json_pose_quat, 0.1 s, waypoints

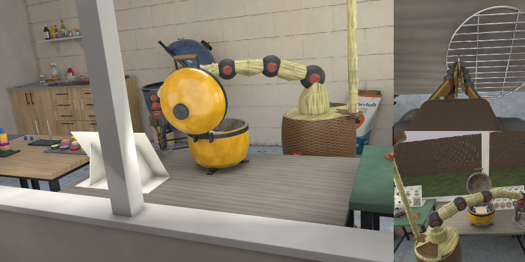R 628 -591 64, -1 2 -100, 37 -93 -2, 4. Base. Camera 1833 1170 671, -62 -74 -25, -75 66 -11
{"arm": {"position": [0.628, -0.591, 0.064], "rotation": [0.011, -0.982, -0.190, 0.002], "gripper": 0.004}, "base": [0.000, 0.000, 0.000]}

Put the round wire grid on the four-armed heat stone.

{"arm": {"position": [0.620, -0.572, 0.117], "rotation": [0.004, -0.982, -0.190, 0.000], "gripper": 0.000}, "base": [0.000, 0.001, 0.000]}
